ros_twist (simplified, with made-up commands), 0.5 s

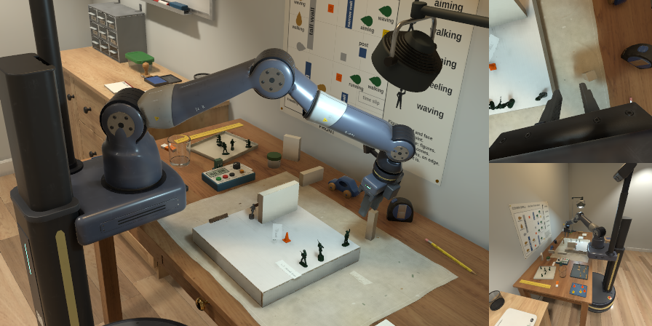R 538 -377 128, 4 30 -95, 100 5 5, 35. Base. Camera -451 -1126 861, 54 71 -45, 80 -60 2

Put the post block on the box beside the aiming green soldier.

twist: {linear: {x: 0.094, y: 0.037, z: 0.024}, angular: {x: -0.56, y: 0.06, z: 0.17}}
gripper: {position: 0.035}
cmd_vel: {linear: {x: 0.000, y: 0.000}, angular: {z: 0.000}}
